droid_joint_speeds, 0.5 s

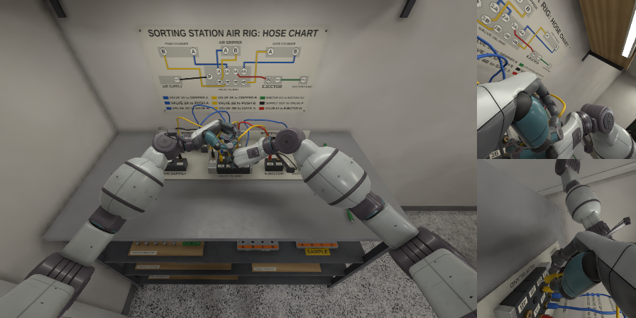R joints 43 33 -42 105 78 -56 -87, 659 7 116, 60 34 -72, -41 91 9, 0, tips 21 47 153, 34 71 155, 8 59 151. L joints 35 30 -28 98 110 -48 9, 637 -3 235, -33 -92 -20, -91 37 -21, 0, tips 24 -47 134, 28 -65 136, 9 -56 79. Torso joints 563. Base. Head 0 45. Camera 117 0 666, 71 0 -71, 0 -100 0

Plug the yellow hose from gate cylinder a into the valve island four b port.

[0.00, 0.00, 0.00, 0.00, 0.00, 0.00, 0.00, 1.00, 0.000, 0.000, 0.000, 0.000, 0.000, 0.000, 0.000, 0.000, 0.000, 0.00, 0.00, 0.00, -0.01, 0.01, -0.01, 0.00, 0.73, -0.014, 0.099, 0.041, -0.019, -0.105, 0.043, 0.000, 0.004, 0.027, 0.000, 0.000, 0.000, 0.000, 0.00, 0.00]
